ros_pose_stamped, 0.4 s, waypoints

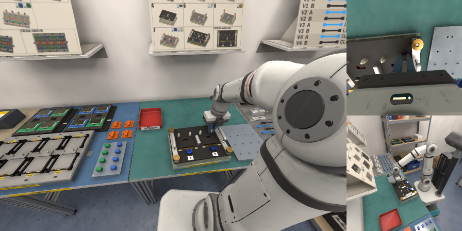R 412 -24 77, 1 0 -100, 21 -98 0, 11. Base. Camera 5 155 549, 73 4 -68, 6 -100 0
pose: {position: {x: 0.4120, y: -0.0235, z: 0.0774}, orientation: {x: -0.994, y: -0.107, z: -0.006, w: 0.002}}
gripper: {position: 0.0108}
base: {forward: 0.0000, left: 0.0000, turn_left: 0.000}

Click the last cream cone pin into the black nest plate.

pose: {position: {x: 0.4120, y: -0.0235, z: 0.0688}, orientation: {x: -0.994, y: -0.108, z: -0.005, w: 0.002}}
gripper: {position: 0.0000}
base: {forward: 0.0000, left: 0.0001, turn_left: 0.000}
